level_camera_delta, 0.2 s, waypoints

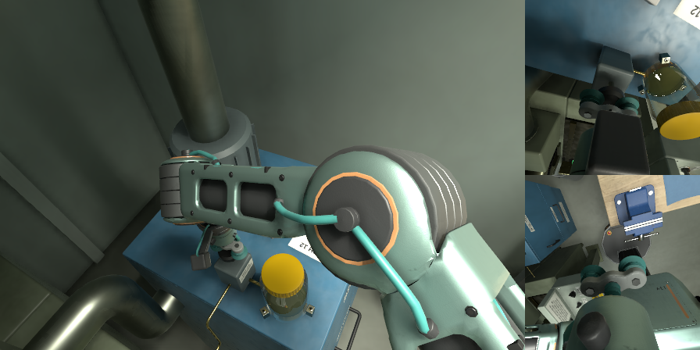R 510 216 11, 0 100 0, 87 0 -49, 40. L -134 564 312, 0 100 -1, 90 0 -43, 40. Camera 1537, -9 74 67, 99 12 0

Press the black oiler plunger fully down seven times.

R498500502500500500500 L500482500500500500500
